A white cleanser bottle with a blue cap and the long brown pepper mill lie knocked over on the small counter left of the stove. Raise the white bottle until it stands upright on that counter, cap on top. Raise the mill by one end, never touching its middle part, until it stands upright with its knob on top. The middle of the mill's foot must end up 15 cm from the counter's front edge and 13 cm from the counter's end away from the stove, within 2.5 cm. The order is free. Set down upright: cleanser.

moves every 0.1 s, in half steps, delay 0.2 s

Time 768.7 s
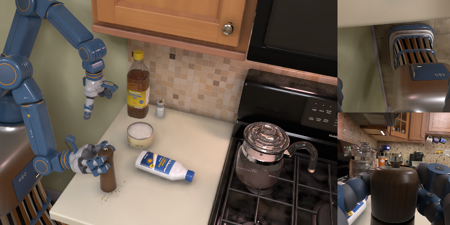C537 R463699451591463479477498403037t500469615i515529617m484528617e390651490 L446701522500600500467500405115t500572616i515429617m485429617e387627569

R498498500t500499500i500501500m500501500 L520498475497502492500t500495500i500505500m500505500
R498498500t500499500i500501500m500501500 L532498460495502489500t500497501i500501500m500501500
R496498501t500499500i500502500m500502500 L548500444494502487500t500490503i500507502m500507502
R490496503t500498500i500502500m500502500 L562500432492502483500t500498501i500502501m500502501
R477490505t500492500i500508500m501509500 L571502425493504481500t500492502i500507502m500507502
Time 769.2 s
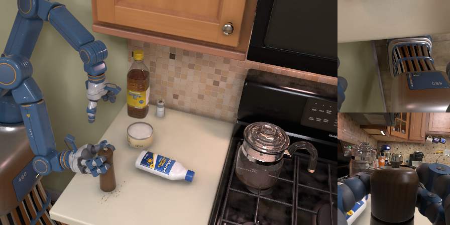C537 R463699451591463479477498403041t500467615i515532618m484530617e390650490 L452701515506600497466500406110t500567616i515435618m485435618e390627566

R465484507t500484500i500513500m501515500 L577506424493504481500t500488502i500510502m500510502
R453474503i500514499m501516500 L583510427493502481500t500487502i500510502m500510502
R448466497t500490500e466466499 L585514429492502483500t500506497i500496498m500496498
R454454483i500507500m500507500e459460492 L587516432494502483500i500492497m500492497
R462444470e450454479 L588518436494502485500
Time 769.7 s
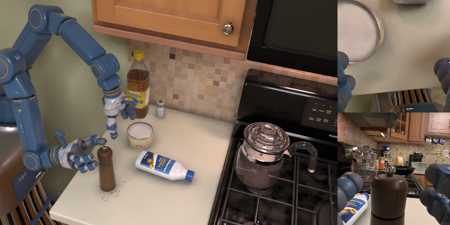C537 R454694452591463479477498403066t500454616i515543618m485543617e385645490 L473703494523597490464499407086t500553620i515445620m485445620e402634551

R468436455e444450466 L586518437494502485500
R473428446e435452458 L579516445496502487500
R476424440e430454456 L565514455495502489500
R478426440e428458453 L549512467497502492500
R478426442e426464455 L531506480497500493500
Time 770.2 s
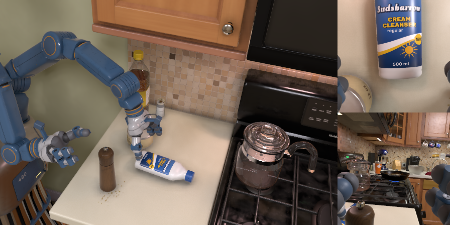C537 R445679443591463480477498403073t500452616i515548618m485547617e370632483 L494707479533593486462500408106t500565616i515436617m485436617e416650535

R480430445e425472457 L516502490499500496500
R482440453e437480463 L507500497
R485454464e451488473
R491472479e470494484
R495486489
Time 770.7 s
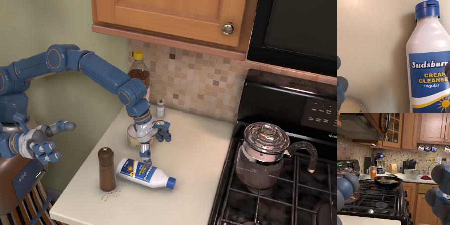C537 R439659426591463480477498403074t500452616i515548618m485547617e350623471 L502709473537591485461500408107t500565616i515436617m485436617e420659528

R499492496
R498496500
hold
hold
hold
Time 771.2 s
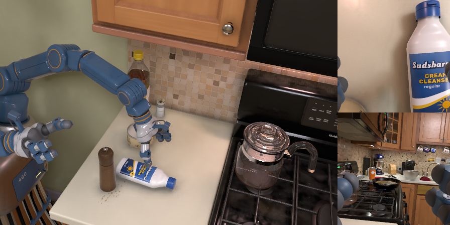C537 R438656424591463479477498403074t500452616i515548618m485547617e345622469 L502709473537591484461500408107t500565616i515436617m485436617e420659528

hold
L496498497
L493498493
L486500484500498502500
L479500477
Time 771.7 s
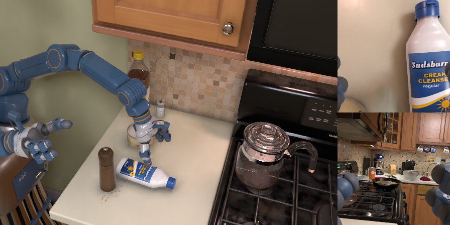C537 R438656424591463479477498403074t500452616i515548618m485547617e345622469 L502709473537591484461500408107t500565616i515436617m485436617e420659528

L470500467501498504500
L465500463503496505500
L469500465501496504500
L476502472501498504500
L484500482
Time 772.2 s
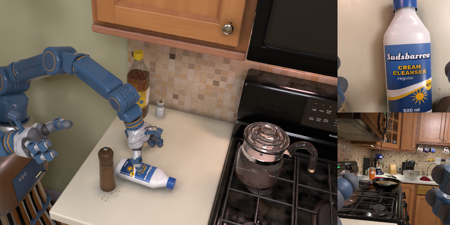C537 R438656424591463479477498403074t500452616i515548618m485547617e345622469 L494709465535593487464500407107t500565616i515436617m485436617e417659524

L491500491
hold
hold
hold
L500504498t500494500i500505500m500505500
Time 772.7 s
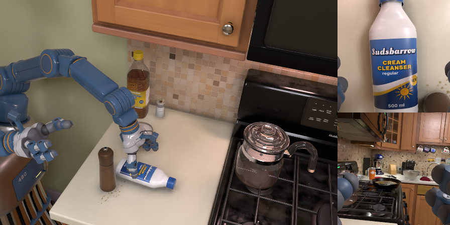C537 R438656424591463479477498403074t500452616i515548618m485547617e345622469 L492710461534593487464500407107t500566616i515436617m485436617e416659520

L504512499
L510528497i500505500m500505500
L515542494t500495500i500505500m500505500
L519548493t500497501i500503501m500503501
L519548495t500489501i500509501m500509501
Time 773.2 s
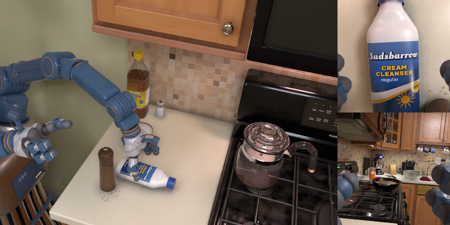C537 R438656424591463479477498403074t500452616i515548618m485547617e345622469 L493714461533593487464500407097t500560616i515440617m485440617e417662520

L515542496t500498500i500502500m500502500
L511532495t500492501i500507501m500507501
L507518497t500503499i500499499m500499499
L502508500
hold
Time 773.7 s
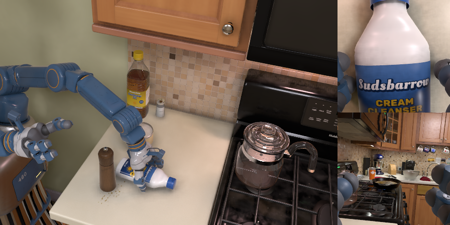C537 R438656424591463479477498403074t500452616i515548618m485547617e345622469 L497726459533593487464500407084t500553617i515447618m485446618e420671517

Li500498500m500498500
Lm500497500
hold
L502502500t500497500i500503500m500503500
L502498500t500494500i500505500m499505500
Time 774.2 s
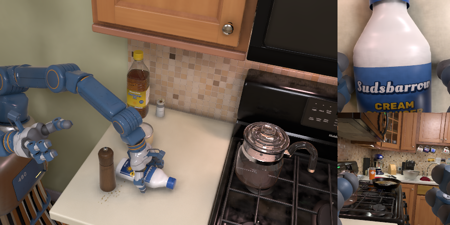C537 R438656424591463479477498403074t500452616i515548618m485547617e345622469 L497726459534593487464500407089t500556616i515445617m485446617e421671516

L504496501
Lt500494500i500505500m500506500
Lt500495500i500505500m500506500
Lt500495500i500505500
Lt500495500i500505500m500505500
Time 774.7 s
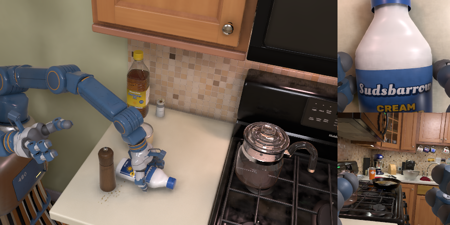C537 R438656424591463479477498403074t500452616i515548618m485547617e345622469 L498726459533593487464500407078t500551616i515449617m485450617e421672516

Lt500495500i500505500m500505500
Lt500500501i500505500m500501500
Lt500499500i500501500
Lt500489499i500507500m500508500
Lt500479496i500514498m500516498
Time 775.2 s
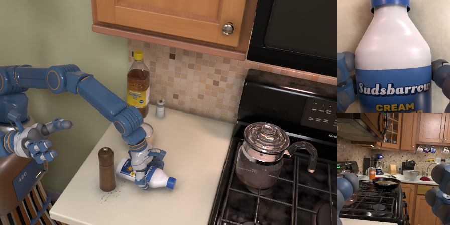C537 R438656424591463479477498403074t500452616i515548618m485547617e345622469 L498726459534593487464500407071t500548616i515454617m485454617e421672516

L498498500t500472492i500521496m500522496
L498492502500500498500t500474492
L495482503499502494500t500474492i500522495m500523495
L489460505494506487500
L482440510491512480500
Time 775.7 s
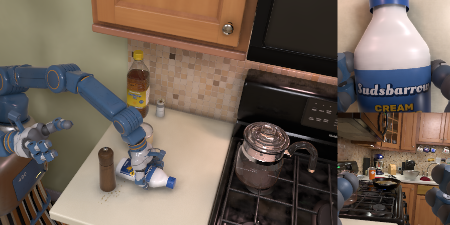C537 R439656424591463479477498403074t500452616i515548618m485547617e345622469 L498725459534593487464500407067t500545616i515455617m484455617e421671516

L474422514486516472500
L467410518482518467500e451396574
L465408521481520465500
L465416521479522463500
L467430522477522464500
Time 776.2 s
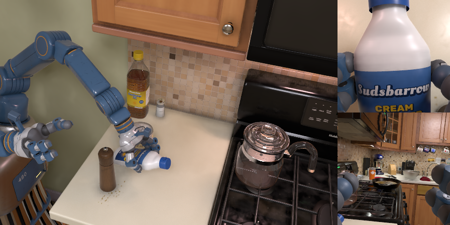C537 R438656424590463479477498403074t500452616i515548618m485547617e345622469 L492707462553579470451500413067t500545616i515455617m484455618e411648530

L465440517475522466500
L466454515474522470500
L467462516474520472500e438470483
L469470518472520472500e456482486
L471476520470520469500e482494497
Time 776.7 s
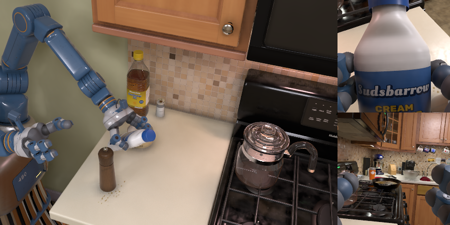C537 R438656424590463479477498403074t500452616i515548618m485547617e345622469 L483691468565549442434499425067t500545616i514455617m484455618e393630541

L473488520468520469500
L471496518468520471500
L469508518465522473500i502522495m502522494
L469518518463522475500
L471530518465522477500
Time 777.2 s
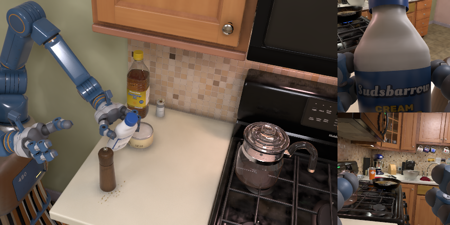C537 R438656424591463479477498403074t500452616i515548618m485547617e345622469 L475689473560509421420499439067t500545616i514455617m484455618e389629539

L470538514465522479500
L472540512468518481500e570570461
L478536511474514486500e557566466
L485524506481512491500
L492512503489508494500
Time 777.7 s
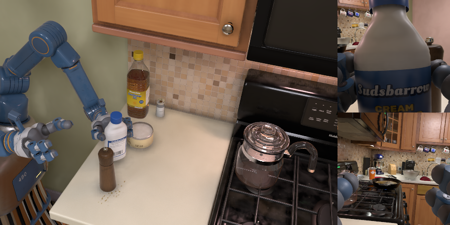C537 R438656424591463479477498403074t500452616i515548618m485547617e345622469 L467699478543472414411500455067t500545616i515455617m484456617e407643532

L496504501
hold
hold
hold
hold
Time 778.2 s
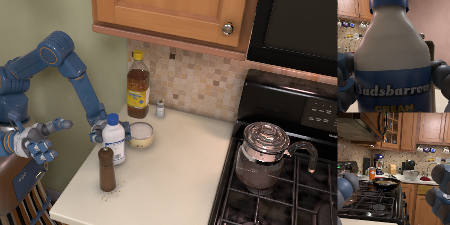C537 R438656424591463479477498403074t500452616i515548618m485547617e345622469 L465702479538465415409500459067t500545616i515455617m484456617e413650529

hold
L498496500498500498500
hold
L498496500500500500500m503522495
hold
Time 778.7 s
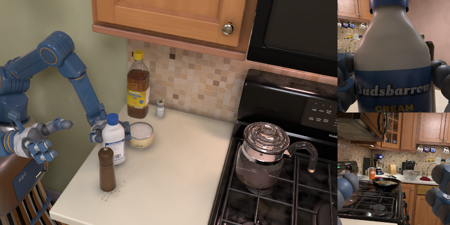C537 R438656424591463479477498403074t500452616i515548618m485547617e345622469 L465702479538464415409500459067t500545616i515455617m484456617e414650529

hold
hold
L500502500
L500506500
L498508500
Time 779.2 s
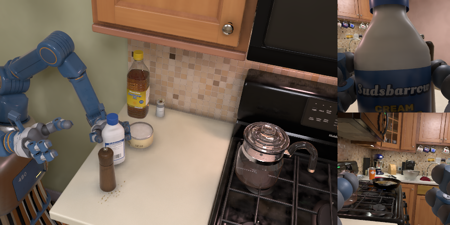C537 R438656424591463479477498403074t500452616i515548618m485547617e345622469 L465702479538464415409500459067t500545616i515455617m484456617e413650529

L498508500
L500506500
L500506502
L500508502
L500496498
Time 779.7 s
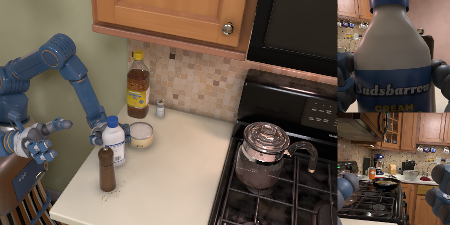C537 R438656424591463479477498403074t500452616i515548618m485547617e345622469 L465704479538464415409500459067t500545616i515455617m485455617e415652528

L498496498
hold
hold
hold
hold
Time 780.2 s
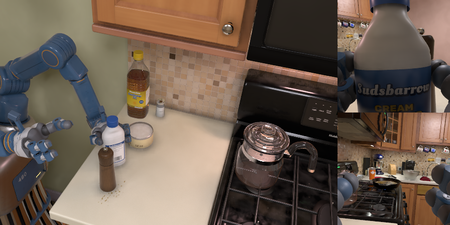C537 R438656424591463479477498403074t500452616i515548618m485547617e345622469 L465704479538464415409500459067t500545616i516455617m485455617e415652528

L498498502t500481496i500516498m501516498
Lt500494500i500505500m500505500
Lt500501500i500499500m500499500
L500498502t500501500i500499500
L497496504t500502500i500499500m500499500
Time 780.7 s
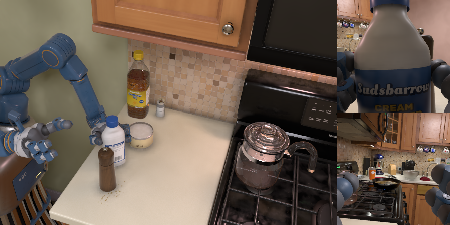C537 R438656424591463479477498403074t500452616i515548618m485547617e345622469 L465704479538464415409500459069t500545616i515454618m485454618e415652528

L495494509t500502500i500498500m501498500
L489490521t500507500i501494500m501494500e501488522
L485486532t500513500i501487500m501487500e502482543
L479480546t500516500i500485500m500485500e499474563
L474474555t500512500i500489500e492468568
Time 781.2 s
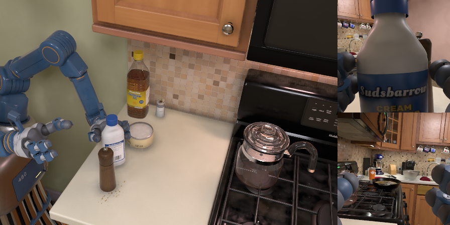C537 R438656424591463479477498403074t500452616i515548618m485547617e345622469 L464703482538464415409500459077t500550616i515451618m485450618e415651531

L473466559m500494499e486464573
L474462557e476464569
L477464549e472466553
L480468540
L488478525
